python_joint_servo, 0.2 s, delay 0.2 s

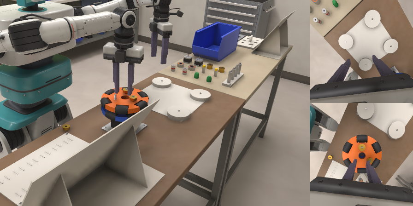R joints 108 5 -93 77 -72 93 144, 457 30 1038, 0 0 -100, 95 31 0, 37. L joints 124 70 -107 105 -75 101 -89, 409 373 1052, 0 0 -100, 83 -56 0, 87. Torso joints 358. Base. Camera 1008 -764 1520, -41 78 -48, 87 49 6
right.servo_j([1.884, 0.089, -1.624, 1.348, -1.264, 1.617, 2.517])
right.gripper.move(0.037)
left.servo_j([2.163, 1.216, -1.872, 1.828, -1.309, 1.767, -1.554])
left.gripper.move(0.087)
torso.move(0.358)
base.move(0.000, 0.000, 0.000)

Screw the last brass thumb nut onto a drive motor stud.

right.servo_j([1.856, 0.236, -1.543, 1.642, -1.284, 1.643, 1.941])
